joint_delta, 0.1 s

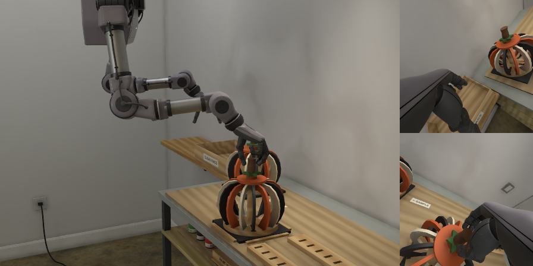R joints 1 13 96 15 -60 -4, 492 -342 249, 1 -1 -100, 100 9 1, 34, tips 15 23 124, 23 71 126, 5 71 125, -11 40 66, -27 38 59. L joints -20 14 117 9 -59 7, 372 324 259, 0 0 -100, -100 0 0, 96, tips 15 12 123, 26 -105 124, 5 -106 125, -16 -106 122, -40 -102 103. Torso joints 789. Base. Camera 280 -1943 697, 2 98 -21, 100 -3 0

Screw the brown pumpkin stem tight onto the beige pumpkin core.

R542580461773436178499t500500500i500500500m500500500r500500500l500500500 L500500500499500500500 B500500500
